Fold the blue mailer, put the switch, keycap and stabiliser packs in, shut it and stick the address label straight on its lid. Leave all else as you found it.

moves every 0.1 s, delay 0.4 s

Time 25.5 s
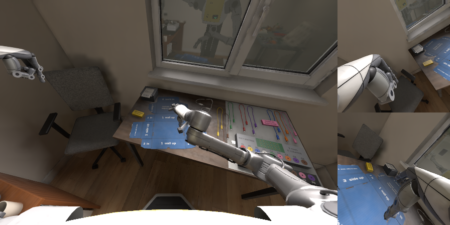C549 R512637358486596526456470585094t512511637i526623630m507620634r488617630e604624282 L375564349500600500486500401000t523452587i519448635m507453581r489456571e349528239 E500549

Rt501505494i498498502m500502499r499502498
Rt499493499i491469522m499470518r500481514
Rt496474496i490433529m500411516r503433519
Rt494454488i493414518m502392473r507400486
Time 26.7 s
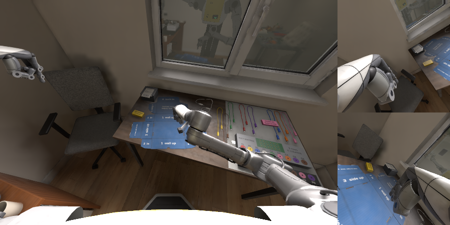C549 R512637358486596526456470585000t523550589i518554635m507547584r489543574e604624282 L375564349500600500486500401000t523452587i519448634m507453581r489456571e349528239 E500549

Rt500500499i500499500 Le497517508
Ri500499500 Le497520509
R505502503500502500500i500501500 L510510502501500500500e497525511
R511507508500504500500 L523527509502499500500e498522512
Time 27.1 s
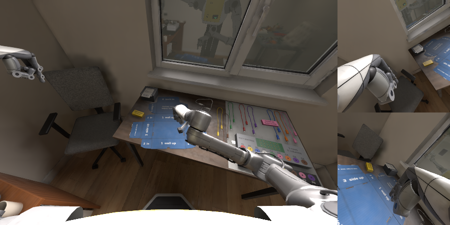C549 R512637358486596526456470585000t522548588i519552634m507547581r489543572e604624282 L375564349500600500486500401000t523452587i519448634m507453581r489456571e349530239 E500549

R515511511500505500500 L532539514503498500500e499520514
R517512512500506500500i500502501 L535542516504498500500e500526518
R517511513500506500500e500501498 L536542516505498500500e502537522
R516510513501506500500e500502496 L535543515505498500500e504546525
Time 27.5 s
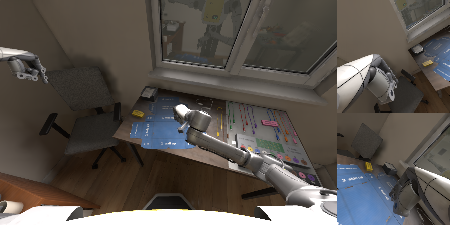C549 R513638359487596526457471585000t522548587i519550634m507547581r489543572e604624282 L377568350500600501486501401000t523452587i519448634m507453581r489456571e347540243 E500549

R515510512501506500500 L535543515505498499500e508551526
R515511512500506500500 L535542515504499499500e512554526
R516511512500506500500 L536542515504499500500e516554526
R517511513501506500500 L536542515504498500500
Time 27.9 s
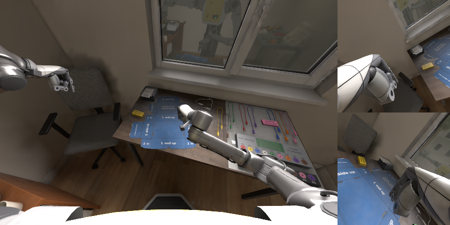C549 R520643365489596527464471589000t522548587i519551634m507547581r489543572e604625280 L391585357500600506489506401000t523452587i519448634m507453581r489456571e347550250 E500549

R516512512501506500500 L535542515505498500500
R516511512500506500500 L534542516505498500500
R516510512500506500500 L534543515504498500500
R516510513501506500500 L535543515504498499500
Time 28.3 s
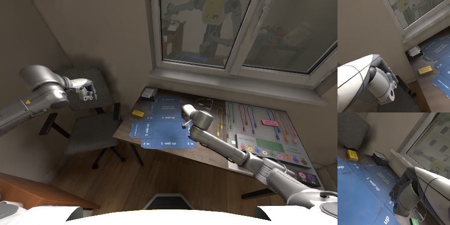C549 R525647370491596528471471591000t522548587i519551634m507547581r489543572e604626278 L404602363500599511491510401000t523452587i519448634m507453581r489456571e352572261 E500549

R516511513501506500500 L535542515504498499500
R516511512500506500500 L534542515505499500500
R515511512500506500500 L534542516505499500500
R515511512500506500500 L534542516504498500500
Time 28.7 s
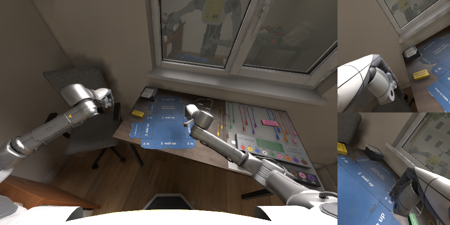C549 R533653376494596529480471594000t522548587i519551634m507547581r489543572e603627277 L420622372500599517494517402000t523452587i519448634m507453581r489456571e362593269 E500549

R516511512501506500500 L533543515504498500500e538532509
R516511513501506500500 L533543515505498500500e539529507
R515511512500506500500 L533542516505498500500
R515510512500506500500 L533542516504498500500
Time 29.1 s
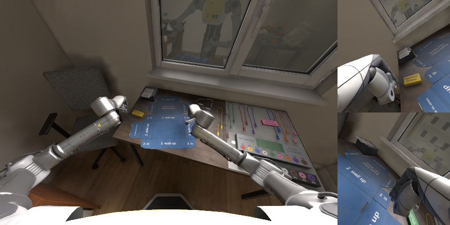C549 R539658382497596529488471595000t522548587i519551634m507547581r489543572e602628276 L434640379501597522497522403000t523452587i519448634m507453581r489456571e377610273 E500549

R512508509501505500500 L524532511503499500500
L511515504
hold
hold
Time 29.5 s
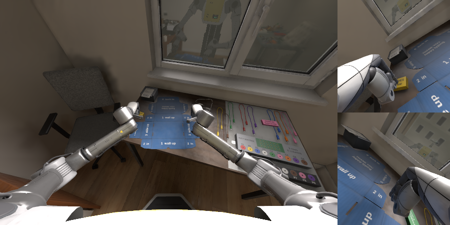C549 R545663387499596529496471596000t522548587i519551634m507547581r489543572e599629277 L446656385500596527499527404000t523452587i519448634m507453581r489456571e393623277 E500549

hold
hold
hold
R499499500 L499498500
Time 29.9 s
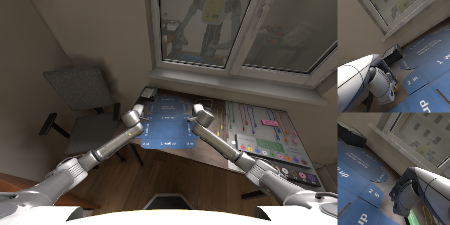C549 R547665389500595530500470595000t522548587i519551634m507547581r489543572e598630277 L453665388499596529500529404000t523452587i519448634m507453581r489456571e401627277 E500549

hold
hold
hold
R501510499 L500510499
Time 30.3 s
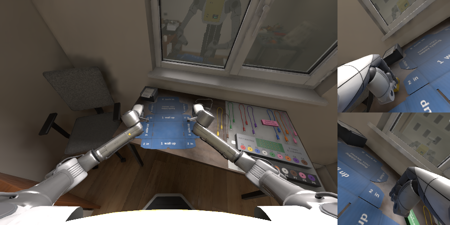C549 R547665389500595530500470595000t522548587i519551634m507547581r489543572e598630277 L453665388499596529500529404000t523452587i519448634m507453581r489456571e401627277 E500549

R502520499 L501520498
R501522498e496503498 L501522498
R500517499e497502500 L501517499
R501509499e497501501 L500510499
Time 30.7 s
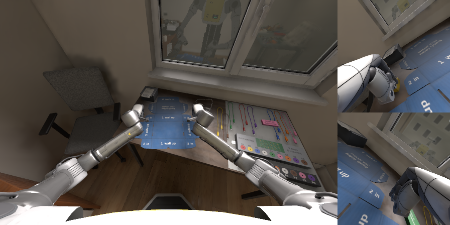C549 R547665389500595530500470595000t522548587i519551634m507547581r489543572e598630277 L452665389499596529500529404000t523452587i519448634m507453581r489456571e401627277 E500549

R500504499e498501501
R500504500499500500500e498500502 L500503499
Ri499500500e498500501 L500503500500499500500
hold
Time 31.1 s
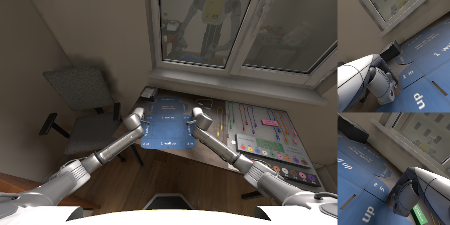C549 R548673390500595530500470595000t522548587i519551634m507547581r489543572e596631276 L453673389499596530500530404000t523452587i519449634m507453581r489456571e404630276 E500549

hold
R498503499 L503502499
R496502500 L505501499
R494501500 L508500499
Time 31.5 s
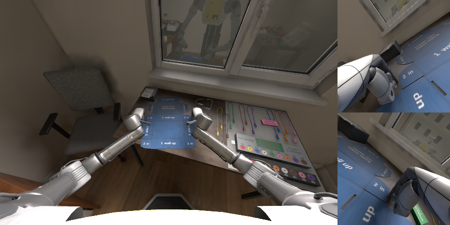C549 R547673390500595530500470595000t522548587i519551634m507547581r489543572e596631277 L453673389499595530500530405000t523452587i519448635m507453581r489456571e405630276 E500549

R494499500500499501500 L508498499499500499500
R496496499500497506500 L504496499500502493500e493497501
R499493499500496513500 L502492499500504487500i500502499
R499489499500495517500 L502489499500506483500
